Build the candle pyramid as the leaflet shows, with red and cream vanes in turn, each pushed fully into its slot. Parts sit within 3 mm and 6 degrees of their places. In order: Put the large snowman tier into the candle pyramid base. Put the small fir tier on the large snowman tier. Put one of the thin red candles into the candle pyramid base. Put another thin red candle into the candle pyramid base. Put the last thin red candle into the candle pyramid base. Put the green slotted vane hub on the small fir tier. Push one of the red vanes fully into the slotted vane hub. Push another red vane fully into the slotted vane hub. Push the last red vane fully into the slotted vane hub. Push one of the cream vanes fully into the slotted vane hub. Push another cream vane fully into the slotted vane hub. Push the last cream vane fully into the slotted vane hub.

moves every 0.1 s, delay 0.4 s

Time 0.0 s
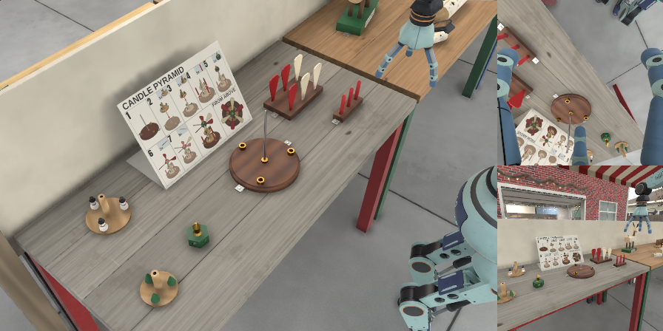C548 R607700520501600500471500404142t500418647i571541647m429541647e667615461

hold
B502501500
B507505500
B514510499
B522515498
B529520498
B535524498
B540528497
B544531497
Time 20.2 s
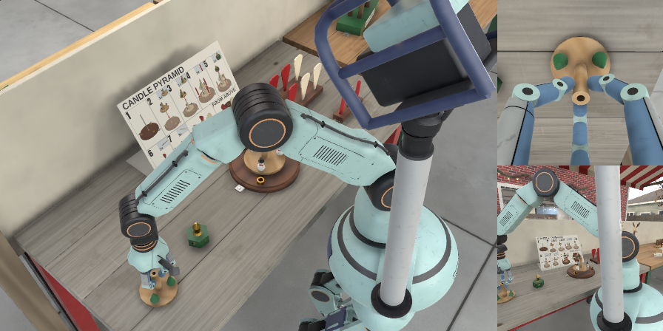C548 R439769401500600500407500464018t500485647i515509647m484509646e504652419

R502491502t500507497i490494495m509495495
R504480506t500507497
R510473515
R518470525i490494495m510495495
R523470531t500508496i489494494m511494494
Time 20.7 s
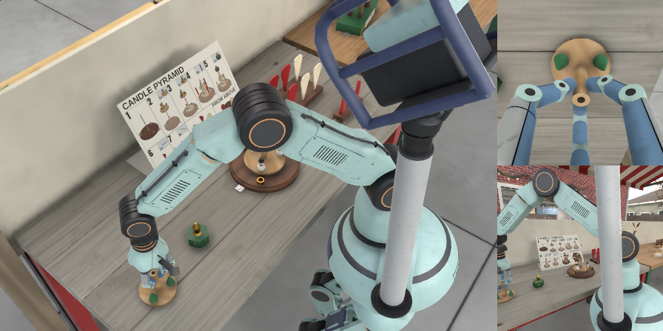C548 R439769401500600500407500464015t500487646i513508646m485509646e504652419

R525470535t500510495i488493493m513493493
R526471536i487493493
R526472537
R525474538
R525475538
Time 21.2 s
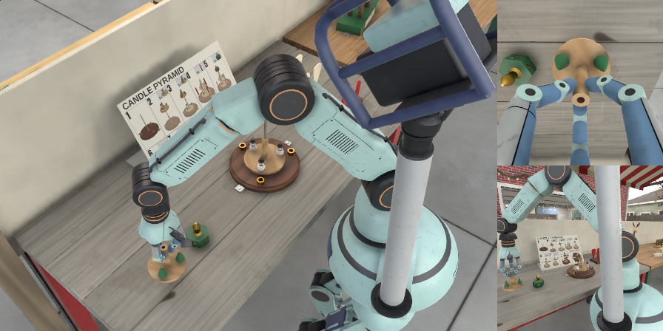C548 R447754412500600500407500464014t500487646i513507646m485508646e514640425

R526474539
R527475539
R526477539
R526477540
R526477540
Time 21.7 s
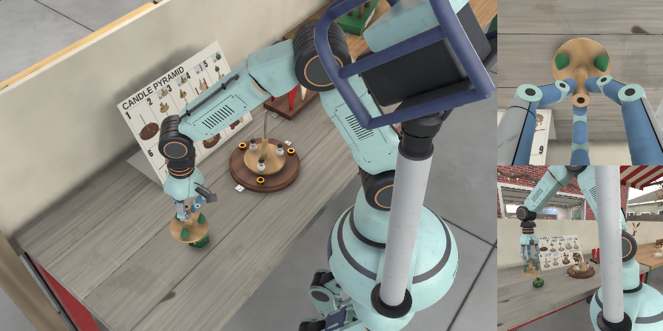C548 R461739433500600499407500464013t500487646i513507646m485508646e531627434

R526478540
R526478541
R526479541
R525480541
R525480542
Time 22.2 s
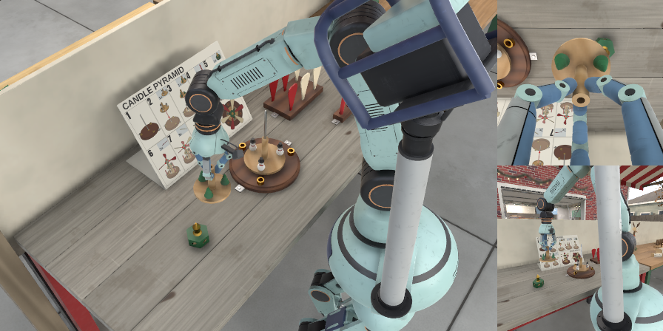C548 R476726454500600499407499464013t500487646i513507646m485508646e549620438

R525481543
R526482544
R526483544
R525484544501500499500t499510495i487494494m514493493
R525487544
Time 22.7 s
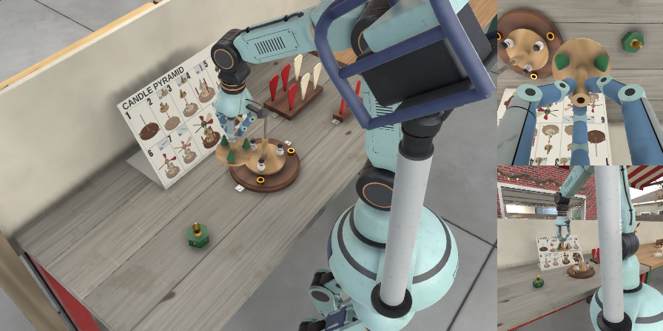C548 R490715476500600499407499464013t500487646i513507646m485508646e560617438

R524489544
R520496537
R516502529
R509503517
R503502506
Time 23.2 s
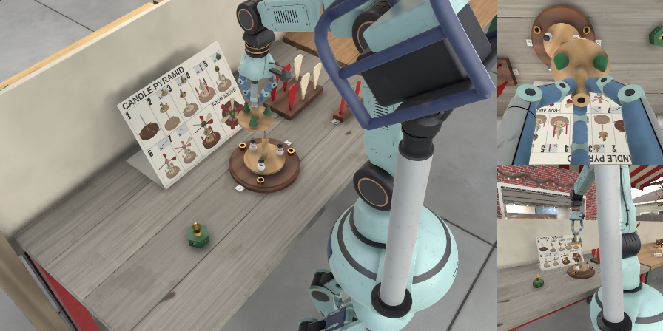C548 R504707500500600499407500464013t500487646i512508646m485508646e562617440

hold
hold
R500505500
R500510499
R500512499
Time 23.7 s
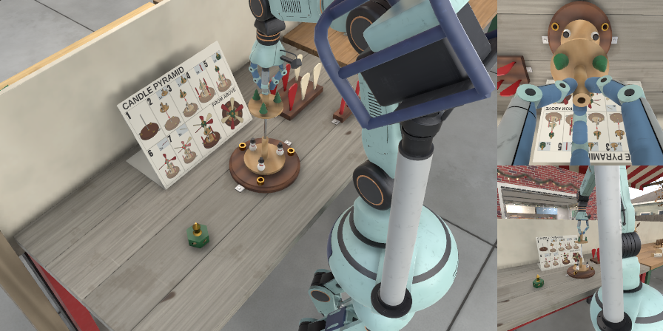C548 R510707510500600499407500464013t500487646i512508646m485508646e560618444

R500513500
R500517500499500500500
R500523501t499508496i489495494m513495493
R500533501t499506497i492496495m511496495
R500540500t499506497i491495495m512496494
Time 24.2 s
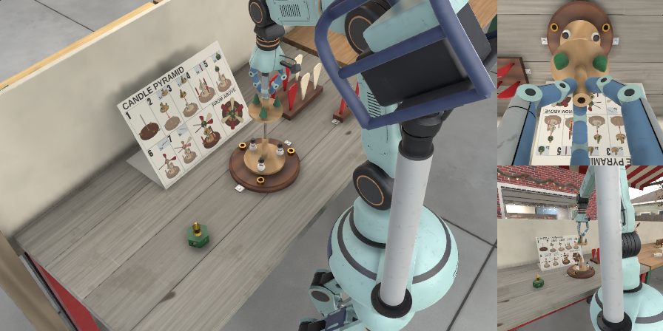C548 R510711510501600499407500464013t500487646i512508646m485508646e559618445

R500539500500500500500t499506498i491496496
R500535500t499506498
R499526500t499507497i489495495m512494494
R499517500t499508495i487494493m513493493
R500509500t499507496i489495494m512494494
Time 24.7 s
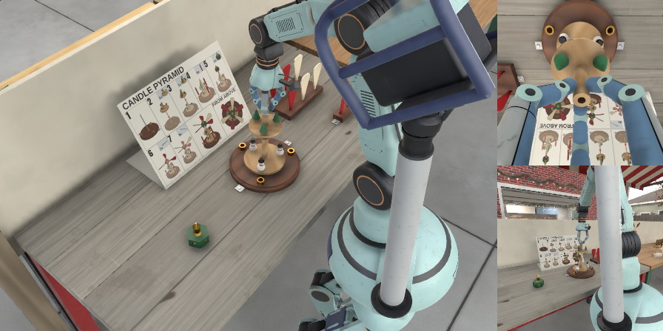C548 R510725510501600498407500464014t500487646i513508646m486509646e555620450

Rt499506497i491496496m511495495
Rt499507497i490496495
Rt499508496i488495494m513494493
Rt499507497i490496495m510495495
Rt500502499i497499499m504498499
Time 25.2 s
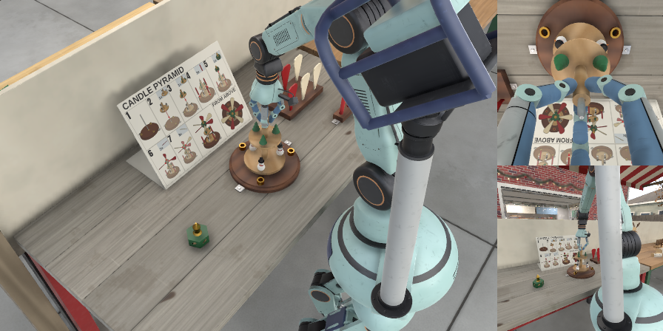C548 R510738510501600498407500464014t500487646i513508646m486509646e551622455

R500500500t500499500i501501500m499501500
Rt500496500i503502500m497502500
Rt500495500i504502500m496502500
Rt500487500i510506500m490505500
Ri508504500m493504500
Rt500493500m496502500
R500498500
R500489500m500500501
R500477500t500502501i498499501m501499501
R504470501t500502499i497499499m502498499
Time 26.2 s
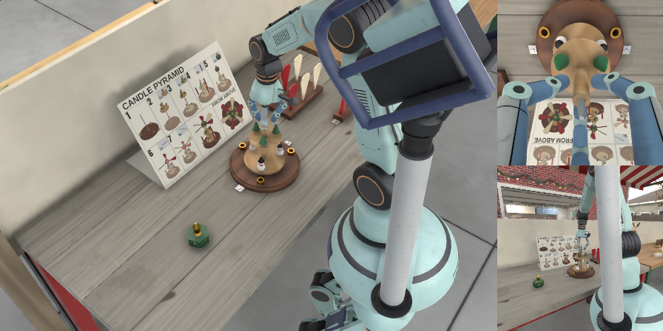C548 R510738510501600498407500464034t500475646i522513646m478513646e551622455

R509469504t500501500i498499500m502499500
R518486510t500503499i496498499m504497499
R526507517t500500501i500500501m501500501
R528524523501500499500t500502500i496498499m503498499
R524533525t500499501i501501501m499501501
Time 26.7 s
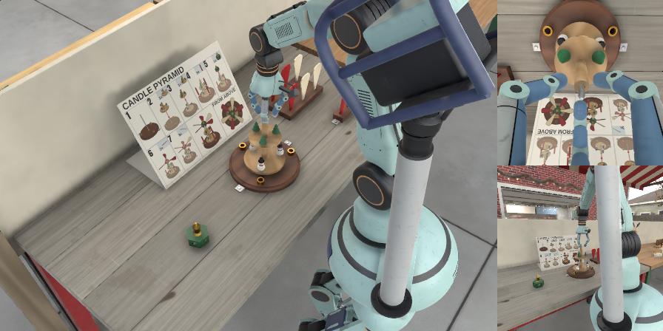C548 R511729510501600499407500464035t500475646i522513647m477513646e554620451

R520537526
R516537526
R512532525
R508525522
R504515514
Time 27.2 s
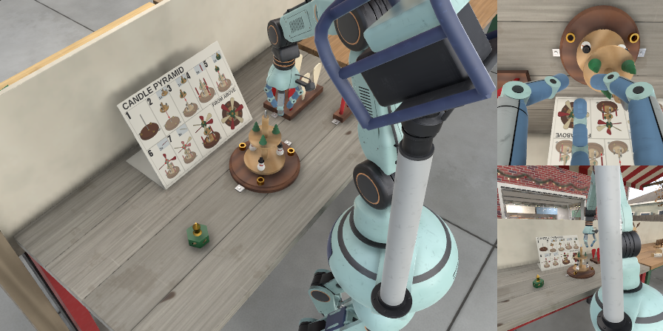C548 R523734520501600499407500464030t500476646i519511646m480511646e555622456

hold
R500500500
hold
R500500500
hold
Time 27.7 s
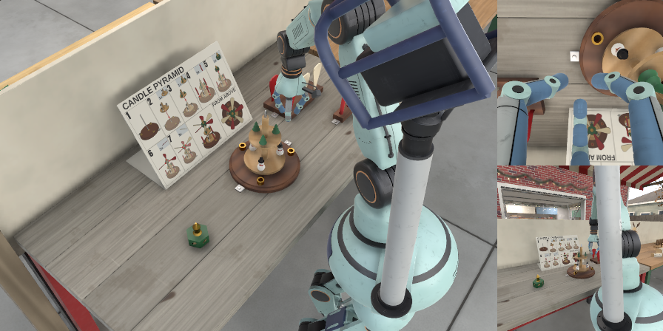C548 R529749531501600499407501464032t500475647i521512647m479512647e551628471

B499499500
B496496500
B493490500
B489484500
B484479500
B481474500
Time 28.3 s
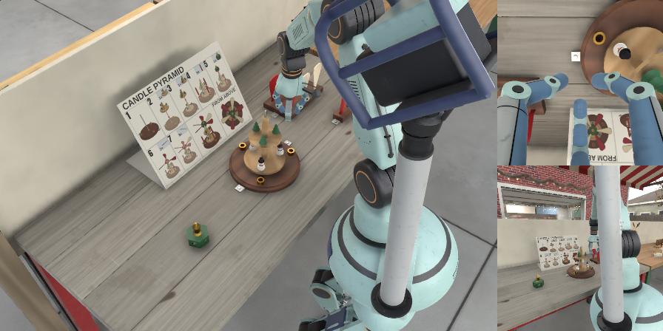C548 R529749532501600499407501464033t500475647i521512647m479512647e551628471

B478470500
B476467499
B475465499
B475464500
B474464500
